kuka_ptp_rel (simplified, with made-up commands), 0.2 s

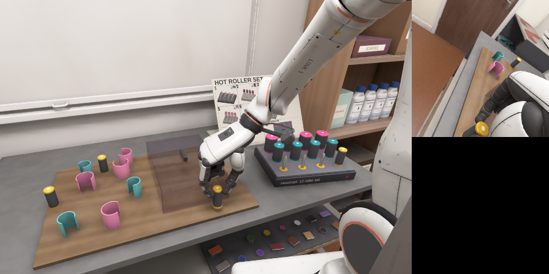R joints -6 5 133 32 62 -140, 402 169 89, 0 0 -100, -8 100 0, 7, tips 19 49 175, 23 91 177, 9 64 89, -15 61 79, -31 59 72. Torso joints 531. Base. Camera -115 283 540, 87 -12 -47, -13 -99 2

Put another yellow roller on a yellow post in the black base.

PTP_REL {A1 0.30, A2 -4.45, A3 -1.82, A4 -4.95, A5 5.40, A6 3.62}
GRIP(0.0)
